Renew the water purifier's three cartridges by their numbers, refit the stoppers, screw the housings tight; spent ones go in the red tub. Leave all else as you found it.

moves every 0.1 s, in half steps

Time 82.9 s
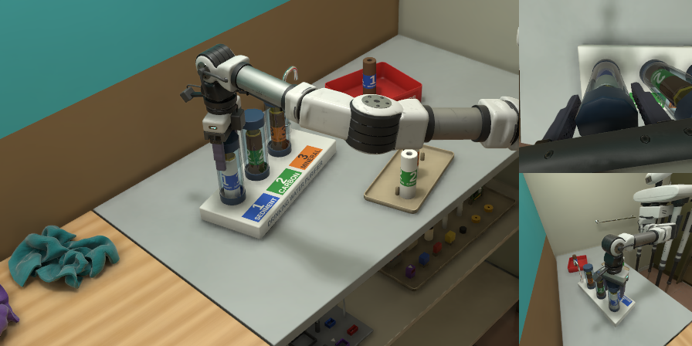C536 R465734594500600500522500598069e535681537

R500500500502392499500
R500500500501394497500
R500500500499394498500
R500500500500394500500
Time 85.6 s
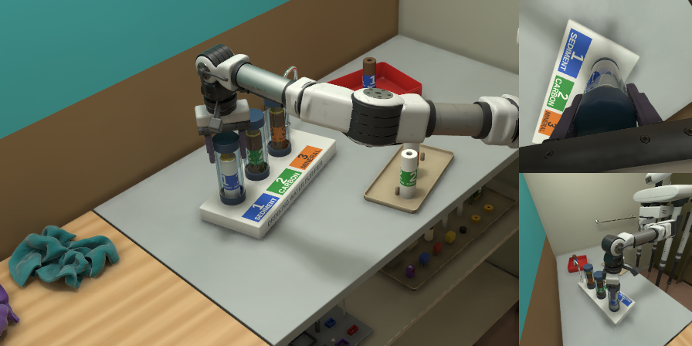C536 R465735594500600501400500498058e536678538

R497500499499612503500
R497500499499612503500
R497500499497612504500
R497500499499610503500
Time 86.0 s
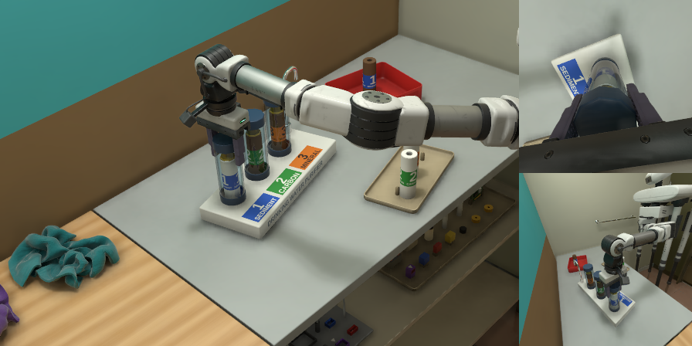C536 R465735594501600500429501570058e535680538

R497500499500610504500
R497500499500612504500
R497500499499612503500
R497500499501612502500
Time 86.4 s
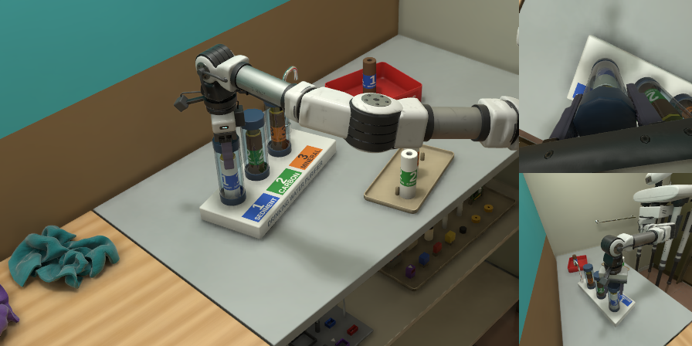C536 R465735594501600500501500600058e535681538

R497500499501610502500
R497500499501610502500
R497500499501612502500
R497500499501612502500
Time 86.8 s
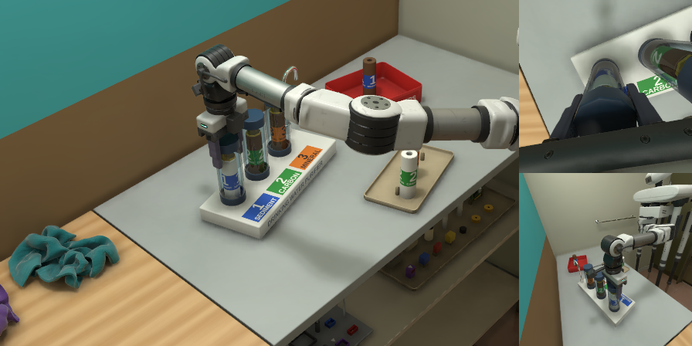C536 R465735594501600499565500576058e535683538

R497500499501610502500
R497500499501610502500
R497500499502612504500
R497500499502612504500
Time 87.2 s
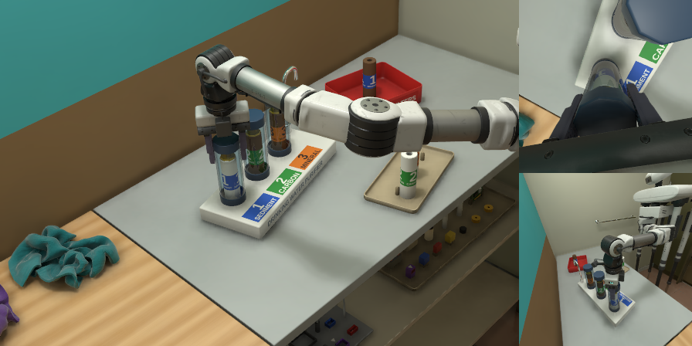C536 R465735594501600499600499496058e535684538

R497500499501610502500
R497500499502610504500
R497500499502612504500
R497500499502612504500
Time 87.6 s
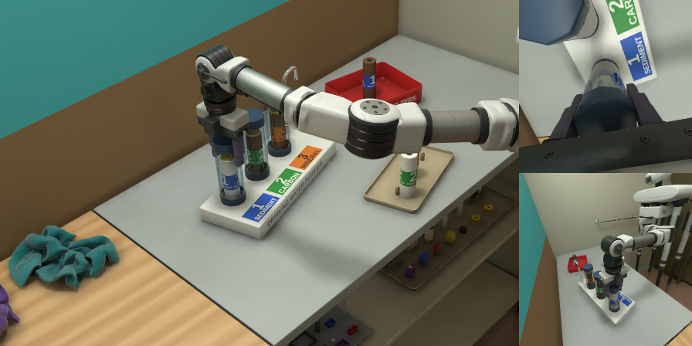C536 R465735594501600499567499426058e535684538

R497500499502610504500
R497500499502602504500
R497500499502586504500
R497500499501570502500
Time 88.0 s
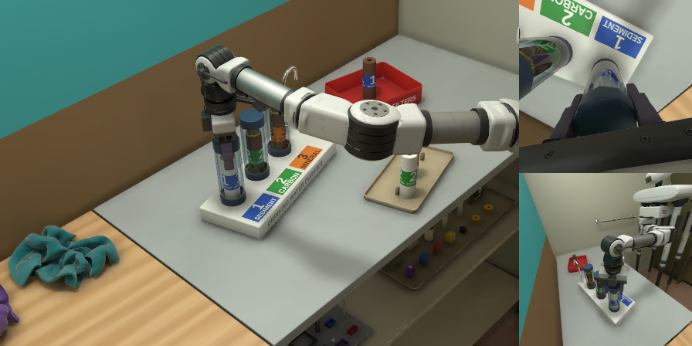C536 R465735594500600499502499400058e535685538

R497500499501562502500
R497500499503560501500
R497500499501560502500
R497500499501552502500
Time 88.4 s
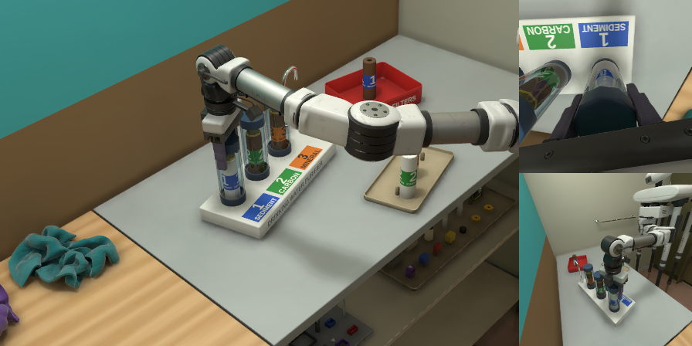C536 R465735594500600499464499407058e535685538

R497500499503528501500
hold
R497500499503502501500
hold
hold
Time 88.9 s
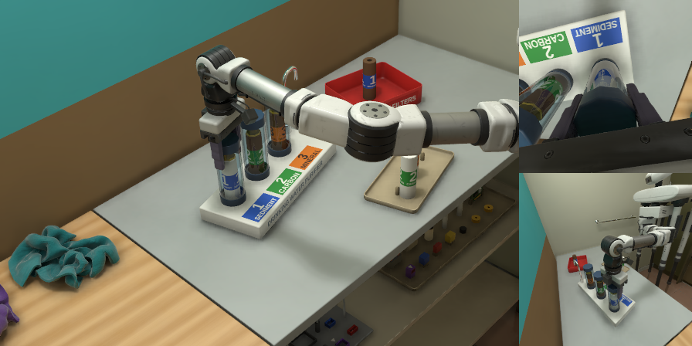C536 R465735594500600499448499415058e535686538

R500500500500500500500
hold
hold
hold
R499500498500500500512
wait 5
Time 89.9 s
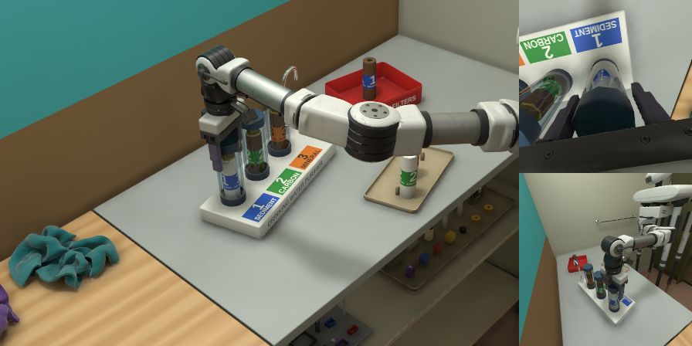C536 R465735594500600499448499415070e535685538

R501500502500490500500
R499500503503454501500
R498500501503416501500
R499500498502396499500
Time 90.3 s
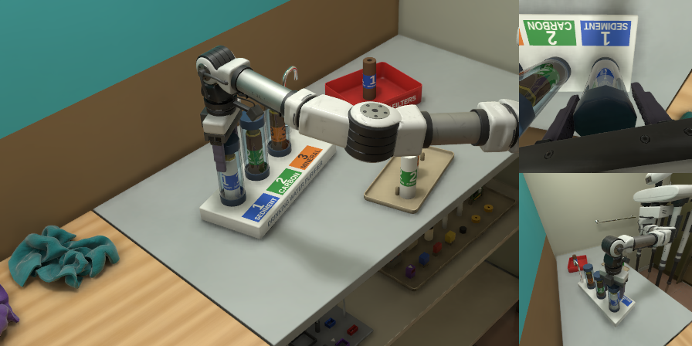C536 R465735594500600500468500405070e535685537

R499500498500402500500
R500500500500440500500
R500500500500478500500
hold
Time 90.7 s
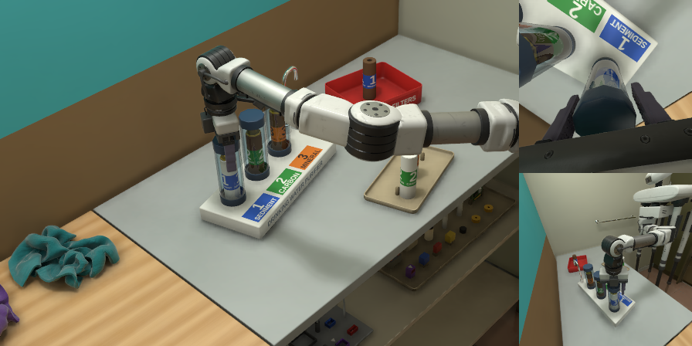C536 R465735594500600500523500403070e535685537

hold
R500498500500500500460
R500498500500500500460
R500500500500500500460
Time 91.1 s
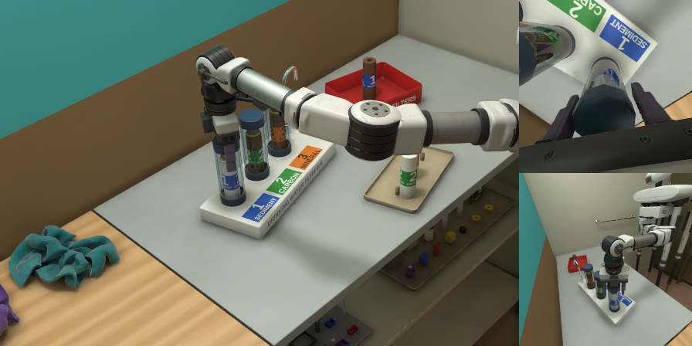C536 R464735594500600500524500403070e535685537

hold
hold
R500500500500502500460
R502500499500502500490
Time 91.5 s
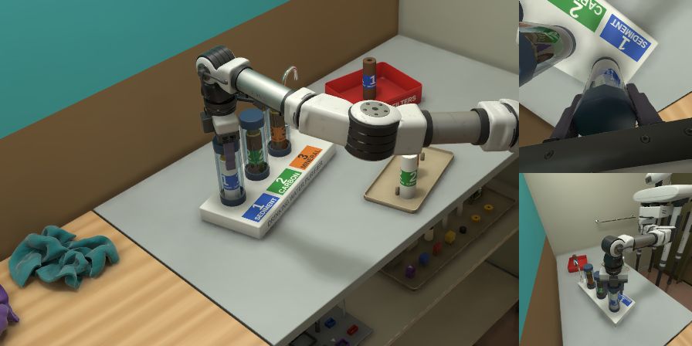C536 R464735594499600500523500403058e535685537

R502500499500500500490
R500500500500500500490
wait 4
R502500499500506500500
R502500499500512500500
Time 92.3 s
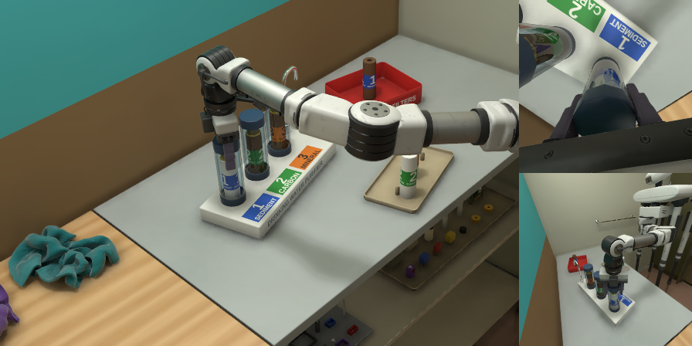C536 R464735594499600500521500402058e535685537

R502500499500514500500
R502500499500516500500
R502500499500516500500
R502500499500516500500
